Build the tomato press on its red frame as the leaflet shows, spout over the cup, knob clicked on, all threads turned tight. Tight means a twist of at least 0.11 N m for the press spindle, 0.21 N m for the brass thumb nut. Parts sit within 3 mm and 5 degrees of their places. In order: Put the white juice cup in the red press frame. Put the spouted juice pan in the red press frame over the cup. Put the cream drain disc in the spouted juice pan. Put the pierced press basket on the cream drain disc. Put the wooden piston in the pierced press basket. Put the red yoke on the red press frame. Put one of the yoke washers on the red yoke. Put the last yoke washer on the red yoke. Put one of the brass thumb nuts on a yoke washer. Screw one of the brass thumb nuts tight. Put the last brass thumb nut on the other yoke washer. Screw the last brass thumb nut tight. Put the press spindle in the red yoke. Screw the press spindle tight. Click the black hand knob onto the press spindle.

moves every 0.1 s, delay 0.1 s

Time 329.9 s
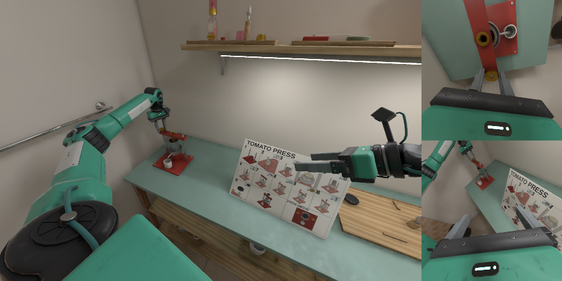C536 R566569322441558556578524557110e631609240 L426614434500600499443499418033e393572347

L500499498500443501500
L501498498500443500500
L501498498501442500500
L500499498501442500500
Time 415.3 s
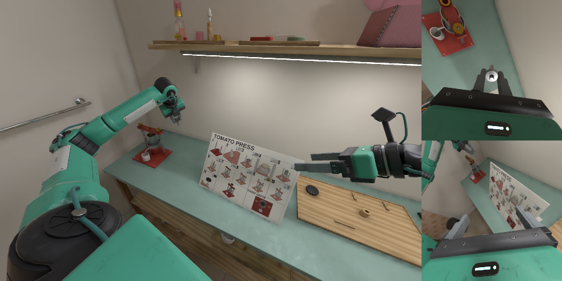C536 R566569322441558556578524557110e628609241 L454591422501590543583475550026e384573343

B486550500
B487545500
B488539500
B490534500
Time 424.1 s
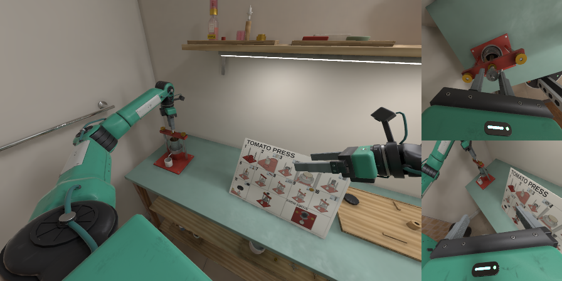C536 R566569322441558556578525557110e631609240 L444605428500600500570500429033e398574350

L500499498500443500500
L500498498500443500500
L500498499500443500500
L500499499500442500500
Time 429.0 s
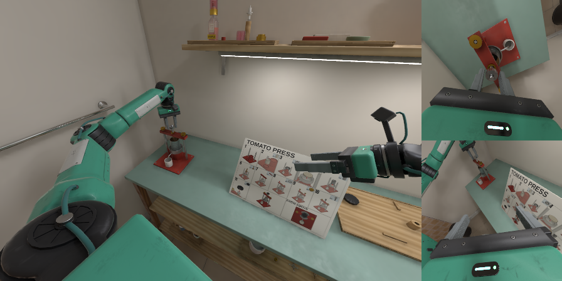C536 R566569322441558556578524557110e631609241 L444606428500600500422500437034e397572350

L500499498501442500500
L500498498501442500500
L500498499500443500500
L500499499500443500500
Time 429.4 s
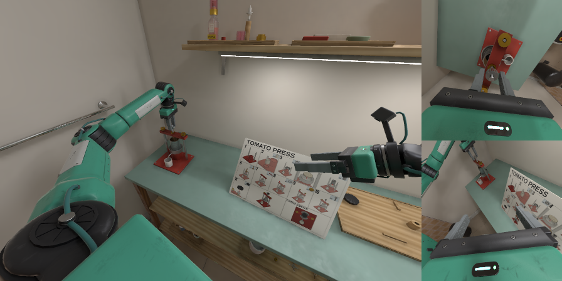C536 R566569322441558556578524557110e631609240 L443606428500600500495500400034e397573350

L501499499500443500500
L500498498500443500500
L500498498500443500500e502500501
L500499498500442500500
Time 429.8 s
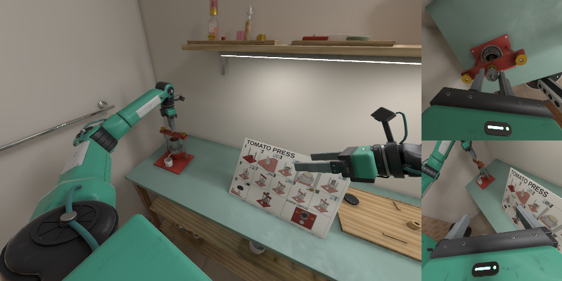C536 R566569322441558556578525557110e630609240 L443606428500600500570500429034e398574350

L500498498500442500500
L501499498500443500500
L501499499500443500500
L500498499500443501500
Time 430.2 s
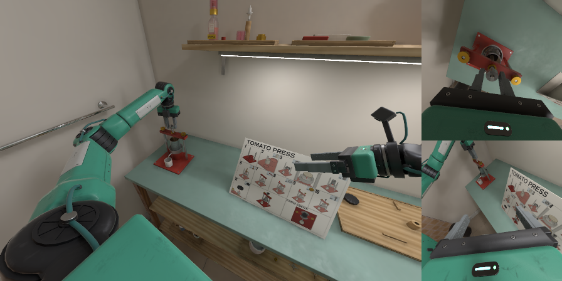C536 R566569322441558556578524557110e631609241 L444606428500600500600500505034e398574350

L500498498500443501500
L500499498501443500500
L501499498501443500500
L500498499500442500500
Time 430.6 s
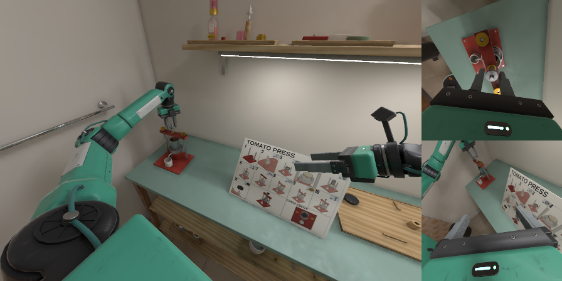C536 R566569322441558556578525557110e630609241 L443606428500600500563500578034e398576350

L501498499500443500500
L500499498500447500500
L500499498500466500500
L500498498500486500500
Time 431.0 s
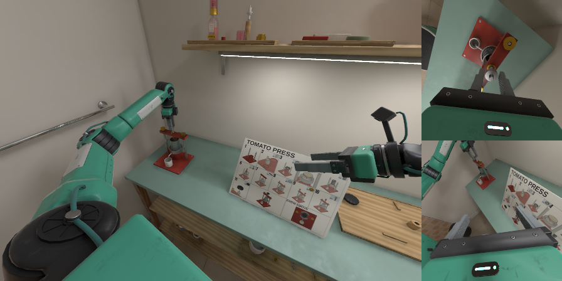C536 R566569322441558556578525557110e630609240 L444606428500600500490500600034e399577350

hold
hold
L500499499500501500481
hold
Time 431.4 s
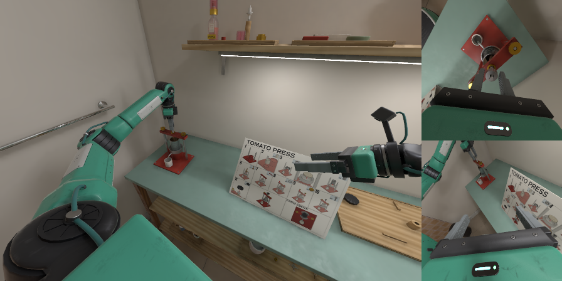C536 R566569322441558556578524557110e631609241 L444606428499600500485500599032e399577350

hold
L500499499
L500499499500504500500
L500499499500523500500
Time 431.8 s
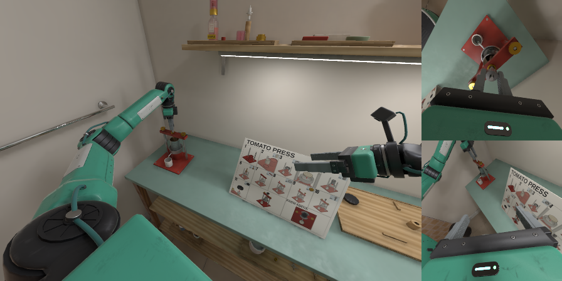C536 R566569322441558556578524557110e630609241 L444606428500600500487500599026e399577350

L500499499500544500500
L500499499500555500500
L500499499500557500500
L500499499500557500500
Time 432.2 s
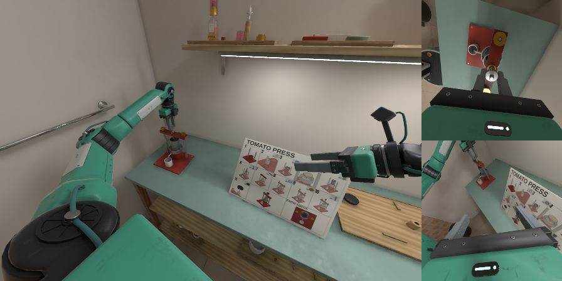C536 R566569322441558556578525557110e630609241 L444606428500600500556500583026e399576350

L500499499500558500500
L500499499500558500500
L500499499500557500500
L500499499500557500500
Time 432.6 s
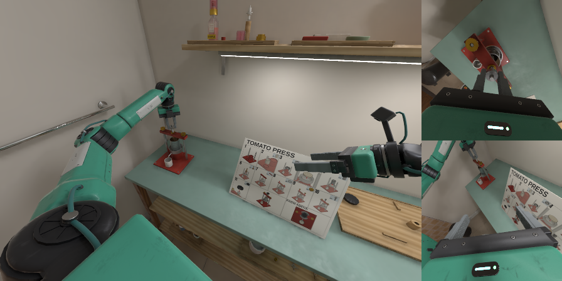C536 R566569322441558556578524557110e630609241 L444606428500600500599500514026e398574350

L500499499500557500500
L500499499500558500500
L500499499500558500500
L500499499500557500500
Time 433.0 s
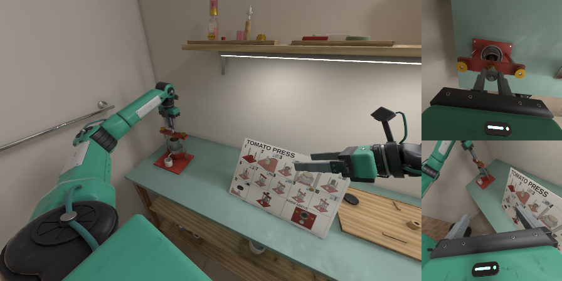C536 R566569322441558556578524557110e630609241 L444606428500600500576500435026e398573350

L500499499500557500500
L500499499500557500500
L500499499500557500500
L499499499500557500500
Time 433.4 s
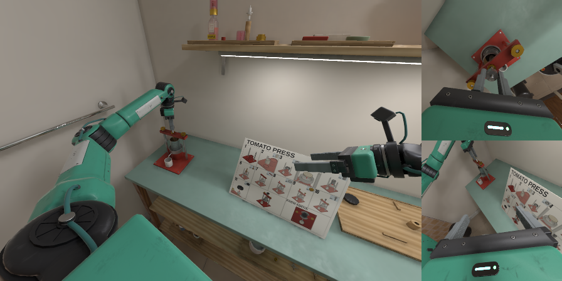C536 R566569322441558556578524557110e630609241 L444606428500600500504500400026e397573350

L499499499500558500500
L500499499500558500500
L500499499500557500500
L500499499500557500500
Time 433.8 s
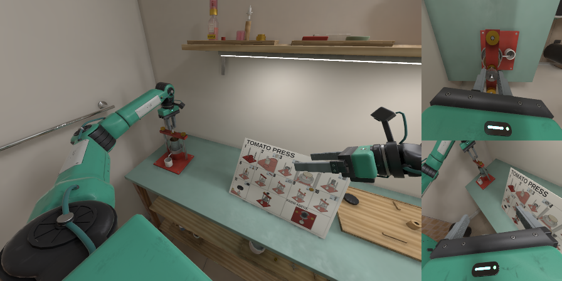C536 R566569322441558556578524557110e630609241 L444607428500600500428500431026e397572350

L500499499500553500510
L500499499500534500507
L500499499500513500500
hold
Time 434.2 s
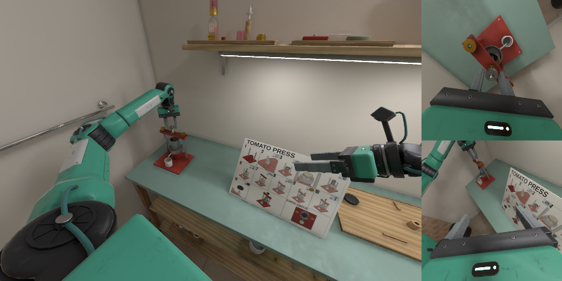C536 R566569322441558556578525557110e631609240 L443607428500600499403500475033e397571349

L501498498501496500500
L501498498501477500500
L500499498500456500500
L500499498500445500500
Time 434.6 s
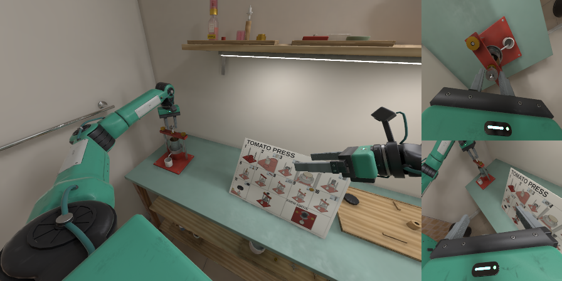C536 R566569322441558556578524557110e631609241 L444607428500600500416500446033e397572349

L500499499500443500500
L500498498500442500500
L500498498500442500500
L500498498500443500500
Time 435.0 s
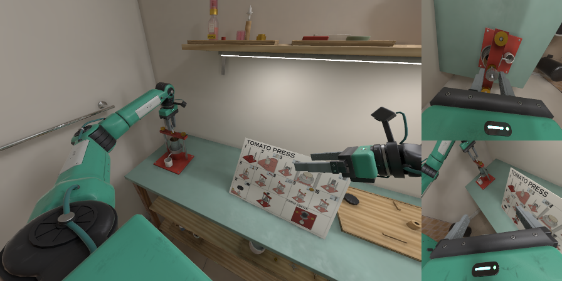C536 R566569322441558556578525557110e631609241 L443607428500600500485500401033e397573349

L500499499500443500500
L500499499500443500500
L501499499501443500500
L501498498501443500500
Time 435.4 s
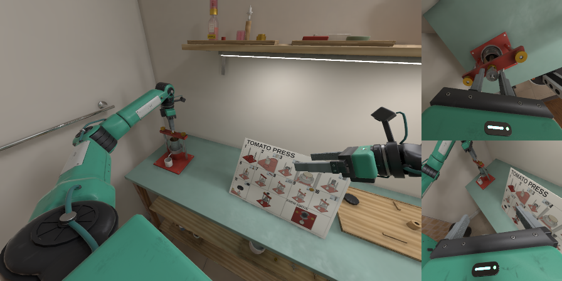C536 R566569322441558556578525557110e631609240 L444607428500600500563500422033e398574350

L500498498500442500500
L500498498500442500500
L500499499500443500500
L500499498500443500500
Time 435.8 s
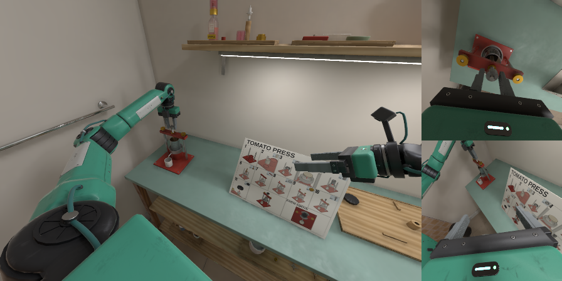C536 R566569322441558556578524557110e631609241 L444607428500600500600500495033e398575350

L500498498500443500500
L501498498500443500500
L501499499500443500500e503499502
L500499499500443500500
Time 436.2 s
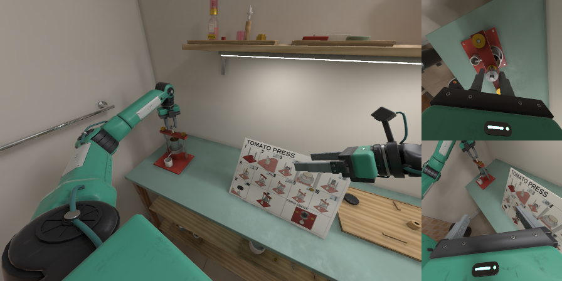C536 R566569322441558556578525557110e631609241 L444607428500600500571500570033e398576350

L500498498500442500500
L500498498500442500500
L501499498500447500500
L500499498500466500500
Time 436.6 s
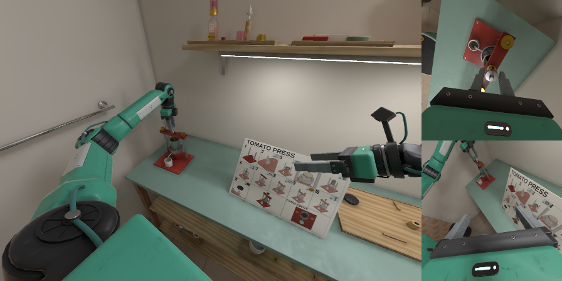C536 R566569322441558556578524557110e631609240 L444607428500600500497500600033e398576350

hold
L500498499500498500500
hold
L501498499500500500481
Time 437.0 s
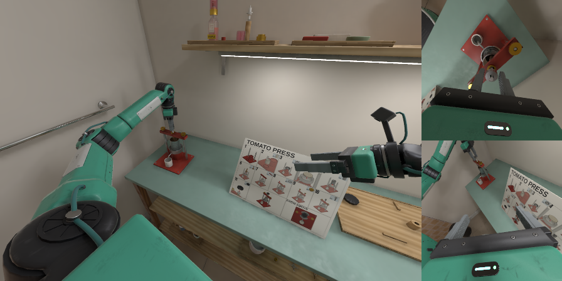C536 R566569322441558556578524557110e631609240 L444607428500600500485500599033e399577350

hold
L500498499
hold
L500498499500504500500
L500498499500523500500
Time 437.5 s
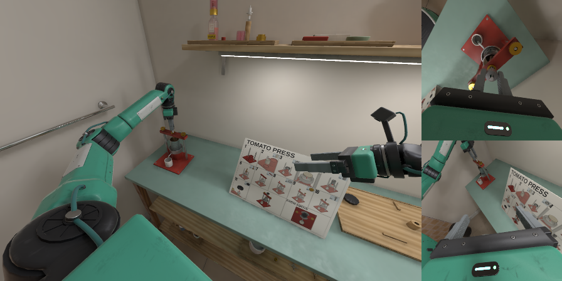C536 R566569322441558556578524557110e631609241 L444607428500600500486500599026e399577350

L500499499501545500500
L500499499501555500500
L500499499500557500500
L500499499500557500500
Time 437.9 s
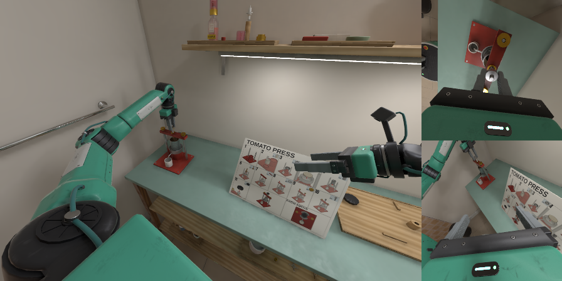C536 R566569322441558556578524557110e630609241 L444607428500600500547500588026e398576350

L500499499501558500500
L500499499501558500500
L500499499500557500500
L500499499500557500500
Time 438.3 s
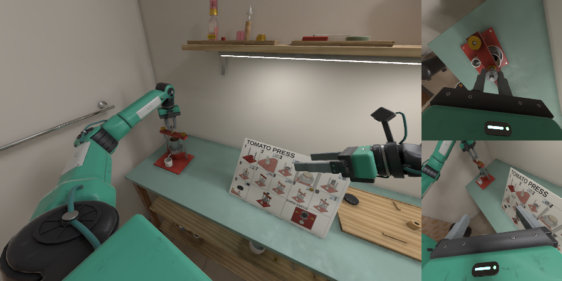C536 R566569322441558556578525557110e630609241 L444607428500600500597500524026e398574350

L500499499500557500500
L500499499500557500500
L500499499500558500500
L500499499500558500500
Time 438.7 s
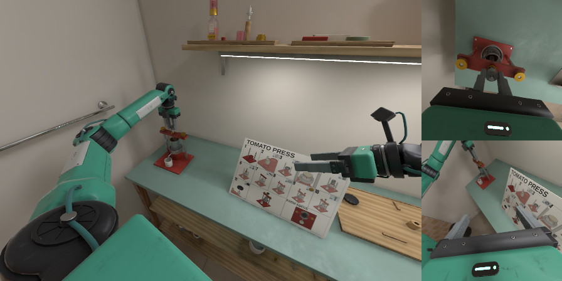C536 R566569322441558556578524557110e630609241 L444607428499600500583500444026e398573350

L500499499500557500500
L500499499500557500500
L499499499500557500500
L499499499500557500500
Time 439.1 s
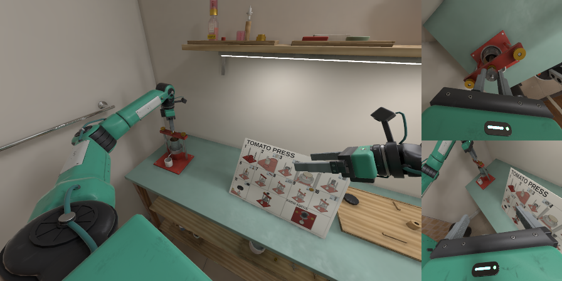C536 R566569322441558556578524557110e630609241 L444607428500600500514500401026e397573350

L500499499500557500500
L500499499500558500500
L500499499500558500500
L500499499500557500500
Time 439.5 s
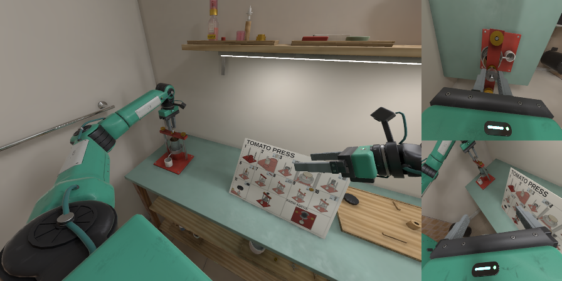C536 R566569322441558556578524557110e630609241 L444608428500600500435500424026e397572349

L500499499500553500510
L500499499500534500507
L500498499500514500500
hold
